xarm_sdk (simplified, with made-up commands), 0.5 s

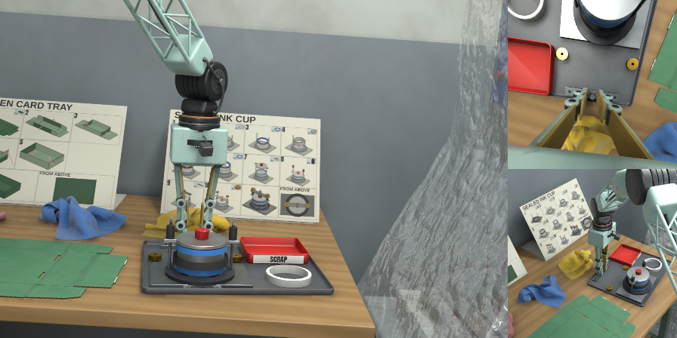R 838 -504 37, 0 0 -100, -15 99 0, 25. Camera -554 -596 451, 98 -2 -18, -1 -100 7
arm.set_servo_cartesian([837.9, -504.1, 36.5, -179.9, -0.3, -171.2])
arm.set_gripper_position(121)

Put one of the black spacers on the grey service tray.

arm.set_servo_cartesian([830.5, -507.3, 69.7, -179.8, -0.2, -171.2])
arm.set_gripper_position(145)
